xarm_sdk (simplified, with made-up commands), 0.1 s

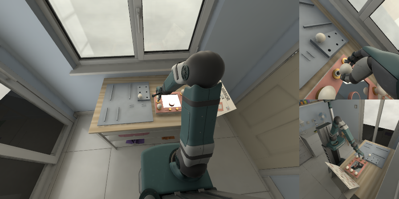R 553 41 870, 0 0 -100, 100 5 0, 33, tips 15 22 124, 24 70 125, 6 69 125. Base. Head -5 52. Camera 15 166 1528, 61 -6 -79, -9 -100 0
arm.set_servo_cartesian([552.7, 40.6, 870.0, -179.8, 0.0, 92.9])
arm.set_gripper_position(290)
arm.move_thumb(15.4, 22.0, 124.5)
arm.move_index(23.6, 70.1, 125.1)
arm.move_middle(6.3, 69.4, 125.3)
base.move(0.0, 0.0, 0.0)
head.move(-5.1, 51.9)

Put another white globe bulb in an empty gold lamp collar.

arm.set_servo_cartesian([552.7, 40.7, 864.9, -179.7, 0.0, 92.9])
arm.set_gripper_position(162)
arm.move_thumb(16.5, 37.7, 121.2)
arm.move_index(22.7, 63.2, 123.5)
arm.move_middle(6.1, 63.2, 123.2)
